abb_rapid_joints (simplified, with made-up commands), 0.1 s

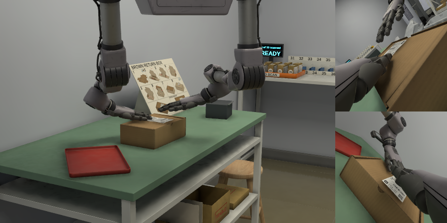R joints -8 3 98 53 -66 -73, 393 -136 929, 15 25 -96, 46 84 29, 29, tips 55 104 74, 30 143 97, 5 153 102, -20 145 98, -44 122 85. L joints 9 -5 70 50 -65 -89, 463 63 887, 15 -26 -95, -30 91 -30, 30, tips 56 -104 74, 30 -143 97, 5 -154 101, -20 -145 97, -44 -122 86. Torso joints 690. Base. Camera -1433 476 1379, 94 -28 -21, -29 -96 0
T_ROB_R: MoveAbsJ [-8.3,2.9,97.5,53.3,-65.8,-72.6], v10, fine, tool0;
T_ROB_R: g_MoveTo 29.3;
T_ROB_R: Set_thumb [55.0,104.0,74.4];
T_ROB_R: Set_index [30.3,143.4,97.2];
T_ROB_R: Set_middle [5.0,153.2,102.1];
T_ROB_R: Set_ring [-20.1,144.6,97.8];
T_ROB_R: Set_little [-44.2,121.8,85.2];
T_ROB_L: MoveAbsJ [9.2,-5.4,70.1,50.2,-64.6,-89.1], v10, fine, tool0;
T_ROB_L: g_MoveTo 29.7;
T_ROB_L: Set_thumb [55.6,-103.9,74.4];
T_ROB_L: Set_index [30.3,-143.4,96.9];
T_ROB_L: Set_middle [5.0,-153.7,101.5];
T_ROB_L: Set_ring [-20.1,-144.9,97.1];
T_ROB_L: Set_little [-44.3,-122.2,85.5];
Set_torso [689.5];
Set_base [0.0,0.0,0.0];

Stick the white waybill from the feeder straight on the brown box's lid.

T_ROB_R: MoveAbsJ [-5.3,1.6,91.8,50.8,-66.9,-75.1], v300, fine, tool0;
T_ROB_R: g_MoveTo 29.1;
T_ROB_R: Set_thumb [56.8,104.0,74.3];
T_ROB_R: Set_index [30.5,143.3,97.2];
T_ROB_R: Set_middle [5.0,153.4,101.9];
T_ROB_R: Set_ring [-20.4,144.6,97.8];
T_ROB_R: Set_little [-44.3,121.8,85.2];
T_ROB_L: MoveAbsJ [9.3,-6.6,69.1,44.6,-64.0,-86.9], v300, fine, tool0;
T_ROB_L: g_MoveTo 14.8;
T_ROB_L: Set_index [29.3,-133.5,106.8];
T_ROB_L: Set_middle [5.0,-133.0,119.2];
T_ROB_L: Set_ring [-20.2,-144.3,97.4];
T_ROB_L: Set_little [-43.9,-122.3,85.5];
